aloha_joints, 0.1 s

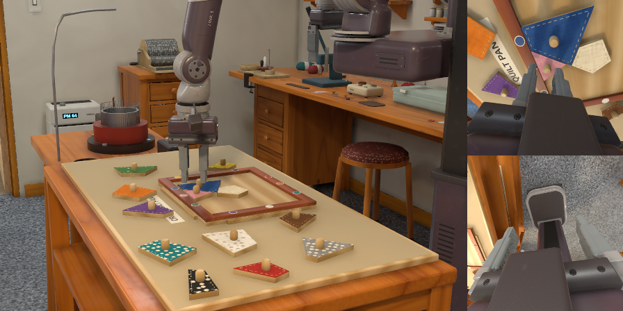R joints -29 19 15 118 0 28 29, 349 -26 1103, 0 0 -100, 0 -100 0, 94. L joints 71 48 30 89 -1 12 -114, 182 542 907, 0 0 -100, -69 -72 0, 28. Torso joints 863. Base. Camera -833 1272 1281, 75 -61 -26, -63 -77 0
[1.238, 0.844, 0.532, 1.552, -0.010, 0.215, -1.988, 0.29, -0.508, 0.340, 0.254, 2.051, 0.001, 0.497, 0.507, 1.00, 0.863, 0.000, 0.000, 0.000]

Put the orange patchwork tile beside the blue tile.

[1.183, 0.858, 0.463, 1.481, -0.007, 0.342, -1.945, 0.29, -0.509, 0.341, 0.254, 2.050, 0.000, 0.498, 0.509, 1.00, 0.863, 0.000, 0.000, 0.000]
